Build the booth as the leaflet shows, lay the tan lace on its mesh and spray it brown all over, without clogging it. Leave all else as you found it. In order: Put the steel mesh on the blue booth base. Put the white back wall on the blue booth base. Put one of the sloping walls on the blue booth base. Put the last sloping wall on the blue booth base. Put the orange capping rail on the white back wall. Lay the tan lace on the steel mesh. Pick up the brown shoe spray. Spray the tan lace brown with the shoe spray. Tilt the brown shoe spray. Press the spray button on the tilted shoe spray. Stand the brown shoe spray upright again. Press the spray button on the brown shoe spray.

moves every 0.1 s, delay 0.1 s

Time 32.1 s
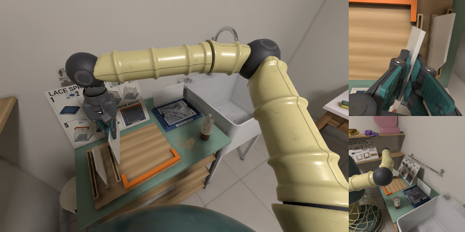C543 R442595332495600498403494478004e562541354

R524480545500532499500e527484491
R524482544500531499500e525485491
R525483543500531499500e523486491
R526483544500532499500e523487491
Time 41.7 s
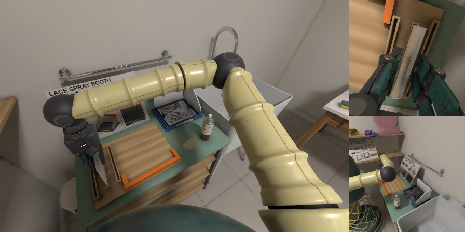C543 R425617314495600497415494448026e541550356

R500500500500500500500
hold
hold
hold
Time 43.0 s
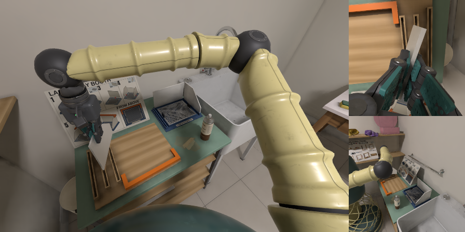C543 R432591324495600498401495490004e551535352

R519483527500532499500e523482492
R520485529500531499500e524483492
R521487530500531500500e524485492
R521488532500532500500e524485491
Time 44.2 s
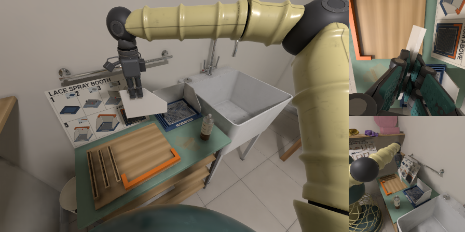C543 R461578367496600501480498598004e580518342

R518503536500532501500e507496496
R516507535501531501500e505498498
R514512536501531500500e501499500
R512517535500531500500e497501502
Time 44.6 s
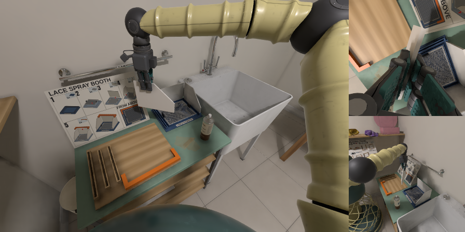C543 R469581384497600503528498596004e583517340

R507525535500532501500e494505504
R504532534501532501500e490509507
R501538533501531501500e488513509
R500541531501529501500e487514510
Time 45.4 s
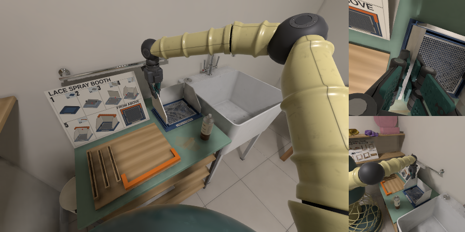C543 R472608407497600505586500550004e576525346

hold
hold
R498503501
R497505502499500500500
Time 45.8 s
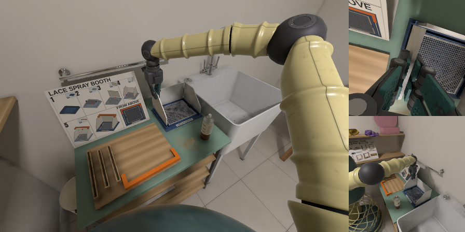C543 R472608407497600505587500550004e576526346

R498506502
R499506502499500501500
R499507501
R500509500
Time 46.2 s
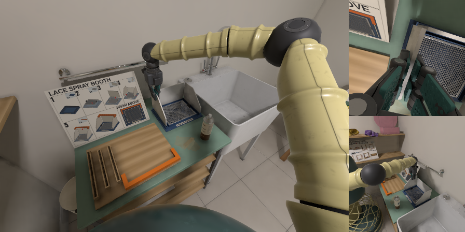C543 R471611408496600503587502550004e575528347

R501507497
R501503496
R500503500498500499500
R498507503496500498500e490511507
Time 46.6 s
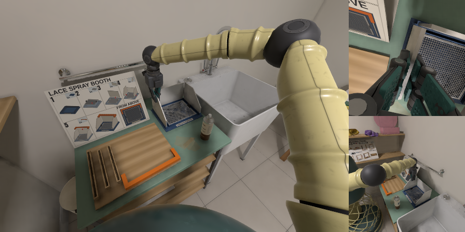C543 R472614408497600503587501550004e576528348

R497511504496500498500
R498513503498500499500
R500507501
hold
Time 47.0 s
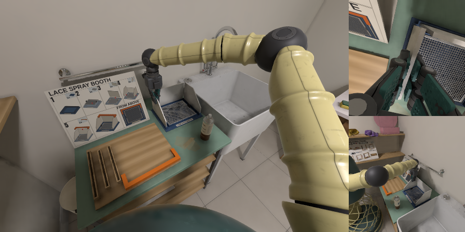C543 R471618409499600498587502550004e572533350

R500502500
hold
R500502500500500500520
hold
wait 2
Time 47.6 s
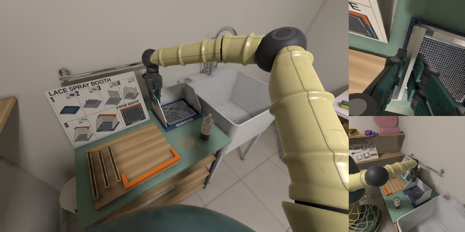C543 R471619409499600498587502550024e572533350

hold
hold
hold
R500484500
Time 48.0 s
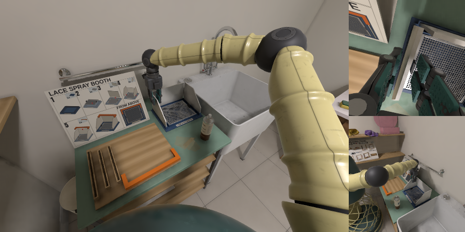C543 R471619409499600498587502550026e572533350

R500467497500499500500e502486494
R501459484500495500500e509481491
R503464468500490500514e516478488
R505477454500485500500e522481487
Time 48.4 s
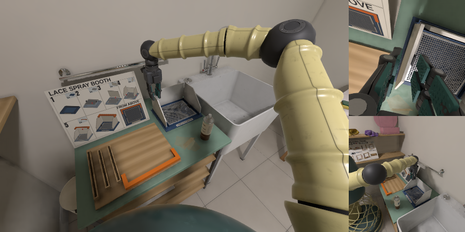C543 R471607406499600498585502553026e574527347

R505493445500480499500e524489489
R505504442500475500500e524495492
R505510441500472500500e522500494
R505514441500470500500e519505497
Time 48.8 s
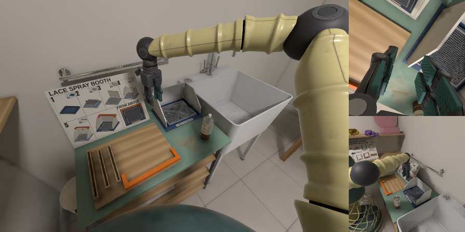C543 R473602384499600499566501575040e584521342

R504517442499469499500e515507499
R503518443499468499500e512509501
R503521443499467500500e509510502
R504522444499468500500e506510503
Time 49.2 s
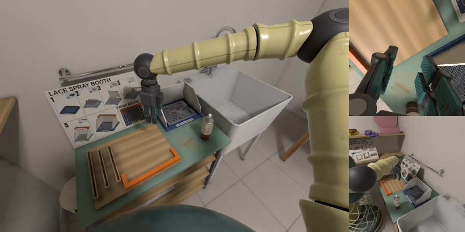C543 R475609359500600500525500597040e591523341

R503523445499470500500e502510504
R501527446499471500500e496513507
R501530447499472499500e491515510
R501533451500475499500e486516511
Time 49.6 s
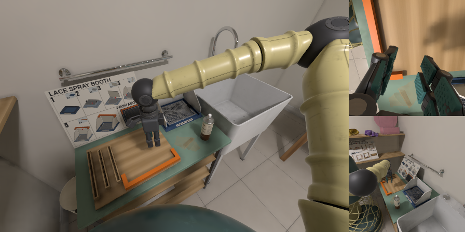C543 R476617338500600500484500599040e592528343

R500536458500478500500e484519512
R500536472499486500500e486520512
R500531487499494500500e491519510
R500519496e494511505
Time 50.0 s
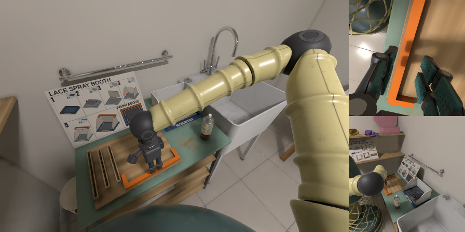C543 R477634317500600501449500586040e586535348

hold
hold
hold
hold
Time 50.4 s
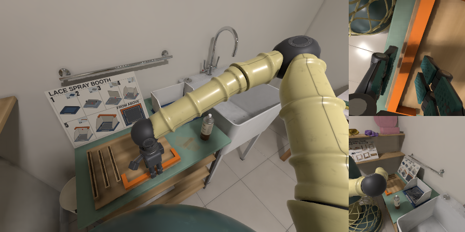C543 R477639316500600500448500585040e584538349

R500507500
R499513499
R499515500
R500512500e499511504
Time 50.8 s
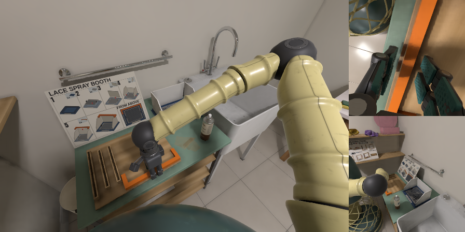C543 R477643316500600500448500585040e583539350

R500507499e500509503
Re500502501
R500500500
R500500500500499500460
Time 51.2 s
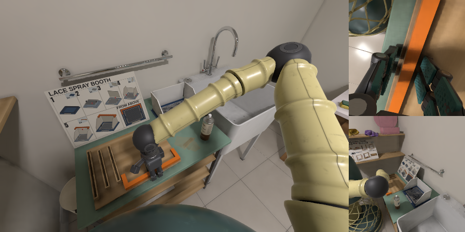C543 R477645316500600500448500585040e582542351

hold
R500500500500500500500
hold
hold
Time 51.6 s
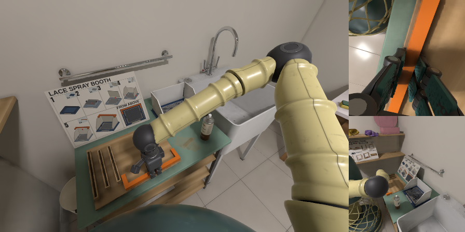C543 R477645316500600500448500585016e582542351

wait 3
R500484503500504500500
R501467508500510500500e511478490
R504456515500519500500e519474486
R505453524500528500500e522474484
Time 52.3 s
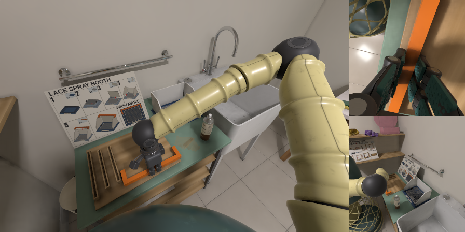C543 R477639317500600500454500589016e585537349

R505456531500532500500e520474483
R505462534500532500500e517477484
R505468539500532500500e514481486
R505473543500533500500e510484489
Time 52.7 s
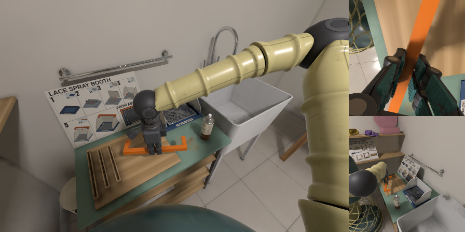C543 R479619330500600500498500600016e594526342

R504476546500533500500e506486491
R504478548501532500500e503488492
R504480549501532500500e500489494
R504480550501532500500e497489495
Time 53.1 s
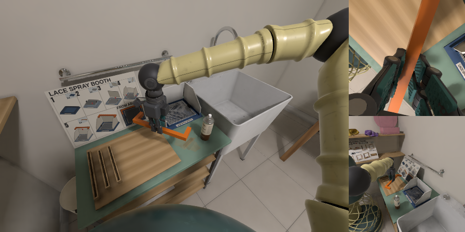C543 R482609350500600499546501589016e597520338

R503482551501532500500e493490497
R503483552501532500500e491491498
R504483553501532500500e489492500
R504484553501532500500e486493501
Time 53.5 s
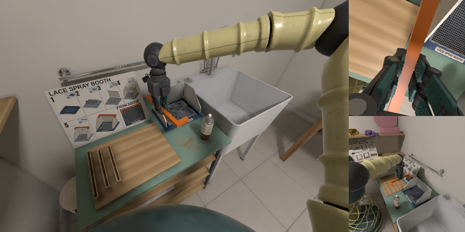C543 R483601373500600499583501556016e595516336

R503485553501532500500e483494502
R503486553501532500500e481496504
R504488552501532500500e479497505
R504490551501532500500e477499506
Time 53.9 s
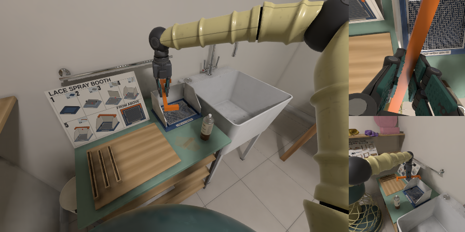C543 R485594397500600499600500509016e588514337

R503491550501532500500e475501507
R503493549501533499500e473503508
R503498546501532499500e473507509
R503505543502532500500e474509509
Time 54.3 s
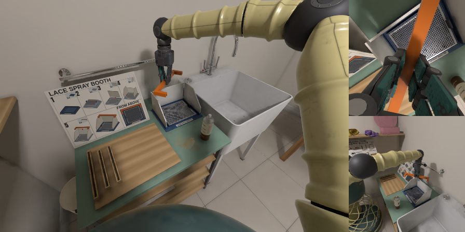C543 R487590419500600499591500460016e577515341

R503518537502532500500e477513510
R503528529501530500500e482516511
R502534520501524500500e488516510
R501532512501515500500e493514508
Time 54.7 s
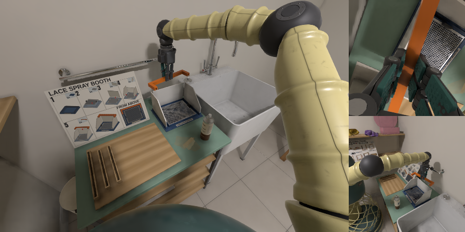C543 R489597435500600499562500422016e567521345

R501519504501507500500
R500507500
hold
hold
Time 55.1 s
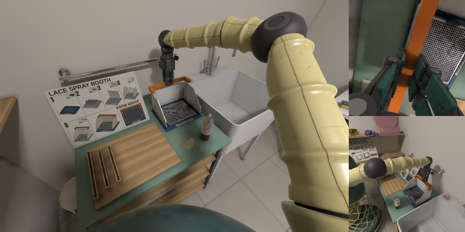C543 R489606439500600500550501413016e565525347

R501502498
R502504497499500500500
R502505496
R502506496499500500500
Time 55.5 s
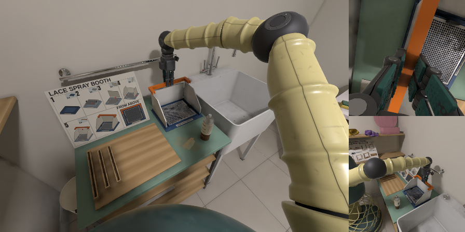C543 R489607438500600500550500413016e566525347

R501508498
R500510500
R498511504
R496510506
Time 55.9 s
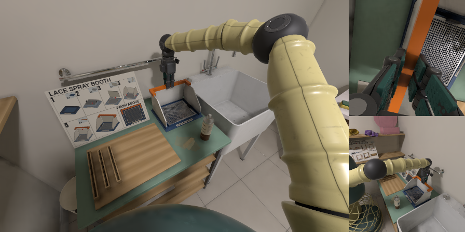C543 R490610437500600499550499413016e566526348

R497506504
R499502501
hold
hold
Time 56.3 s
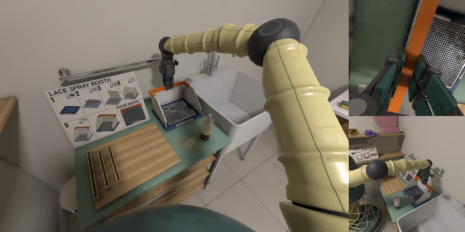C543 R489613439500600499550499413016e565528349

R500501500500500500523
hold
hold
hold
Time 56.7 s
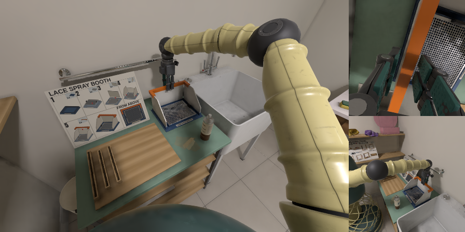C543 R489613439499600499550499413039e565528349

hold
hold
R500483498500499500500e502495498
R502468493500498500515e506486494
R508467475500496500500e520474486
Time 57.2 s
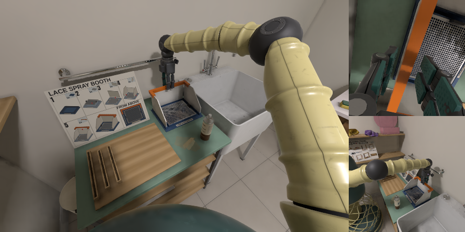C543 R489609438500600499551499414040e565527348

R514477456500493500500e535469480
R518492447500492500500e542472478
R518505444500492500500e542478479
R518513444499493500500e539484480
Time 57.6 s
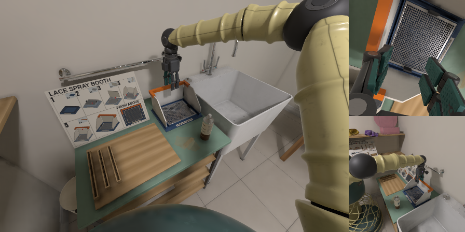C543 R495601420500600500559500419054e578515340

R518517444499494500500e536488481
R519519445499495500500e533491482
R519520445499495500500e531493483
R518522446499495499500e529495484
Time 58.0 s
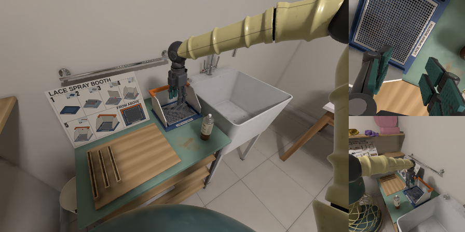C543 R503609395500600501566501425054e595509331

R518524447499496500500e526497485
R518527448499496500500e524498486
R518530450499496500500e520501490
R517536455499496500500e516505494
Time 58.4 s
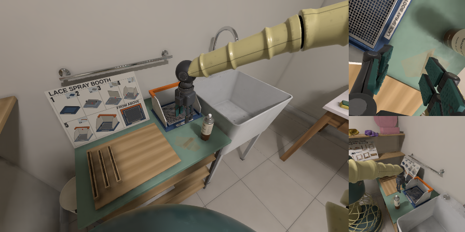C543 R511620372500600501571501430054e606506324

R515539461499497500500e511508499
R511538473499498500500e504510505
R506532486e499511509
R502518494e498508507
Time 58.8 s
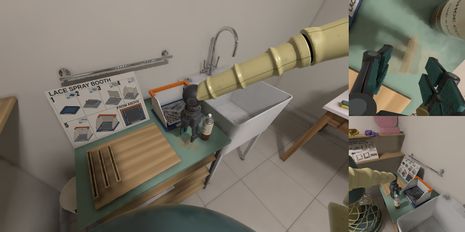C543 R517636358500600500574500433054e611509324

R500506498e499503503
Re499500500
hold
R500501500
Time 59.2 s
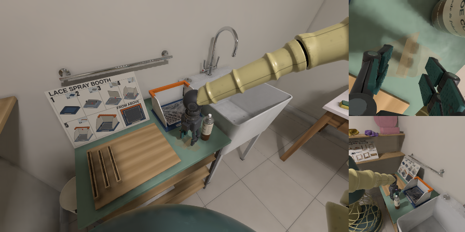C543 R518639357500600500574500433054e611511325

R500510500
R500520500e494510510
R499523501e494511511
R500521500e495509509
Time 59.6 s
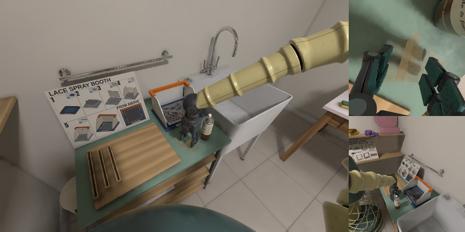C543 R518645357500600500574500433054e609513327

R500511499e497506505
R500505499e499502502
R500505500500500500490e499503502
R500505500500500500490e500503502
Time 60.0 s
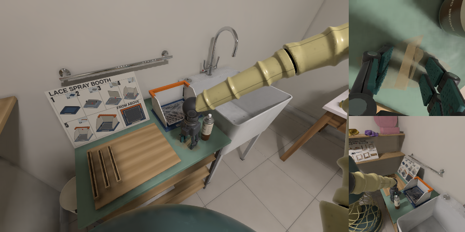C543 R518648357500600500574500433055e608515330

R500505499500500500490e499503502
R500506500500500500490
R500506500500500500490
R500506500501500500490
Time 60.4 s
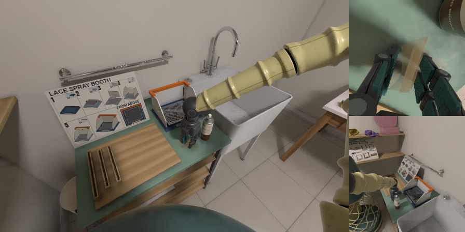C543 R517648357500600500574500433036e608515330

R500506500501500500490
R500506500500500500490
R500506500500500500490
R500506500500500500492
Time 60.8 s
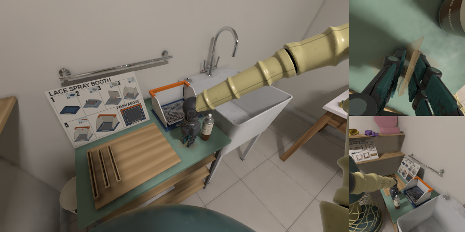C543 R517648357500600500574500433016e608515330

R500506500500500500492
hold
R500505500501500500495
hold
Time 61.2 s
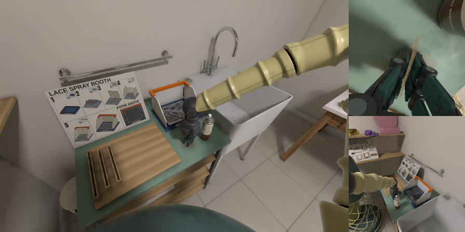C543 R517648357500600500574500433003e608515330

hold
hold
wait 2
R500488499
R498471501e506487488
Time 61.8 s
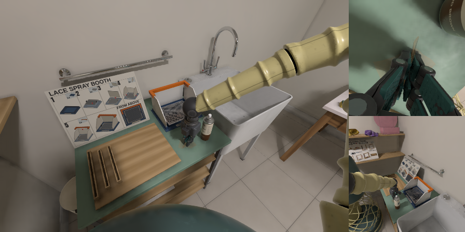C543 R517648357500600500574500433002e608515330

R490456506500499500500e504484487
R483451513499498499500e496484491
R477455525499495499500e489489498
R476464536500492500500e486498506
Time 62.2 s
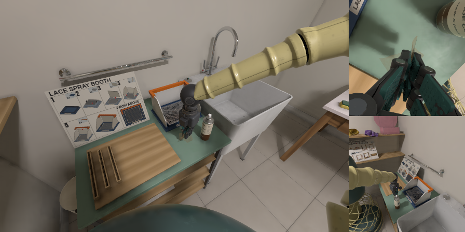C543 R514631360500600500575500434002e609508325

R483472547500487500500e489507512
R492479554500482500500e493515515
R497486558500480500500e493519516
R498493558501481500500e490522518
